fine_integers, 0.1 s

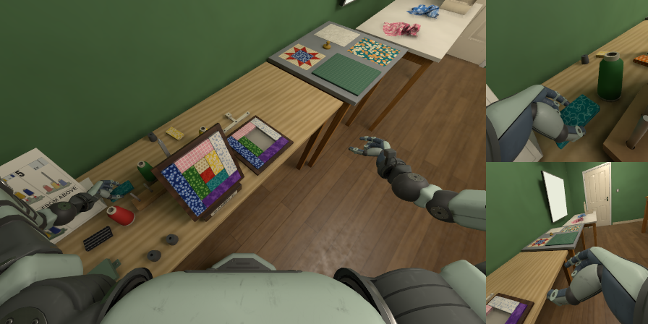R 499 -378 256, 68 57 -46, 65 -76 0, 34, tips 13 7 105, 13 71 106, 5 36 62, -8 34 55. L 420 495 54, 26 -48 -84, -88 -48 1, 27, tips 12 -11 105, 14 -64 105, 6 -37 54, -9 -35 49. Base. Head 0 58. Camera 122 1 750, 53 0 -85, 0 -100 0
49937,-37832,25603,-22732,-8342,-13776,3352,1273,749,10457,1275,7088,10556,518,3636,6244,-823,3408,5527,41983,49458,5418,23766,-14009,6959,2672,1227,-1097,10456,1366,-6400,10540,560,-3658,5439,-857,-3457,4910,0,0,0,12,10138

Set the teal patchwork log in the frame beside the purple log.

49937,-37843,25598,-22730,-8326,-13756,3281,1286,823,10460,1296,7090,10556,519,3637,6255,-821,3408,5537,41973,49395,9437,23746,-14019,6951,1181,1448,-3402,10030,1573,-4289,10008,560,-3758,5338,-857,-3557,4710,1,-1,2,-3,10117
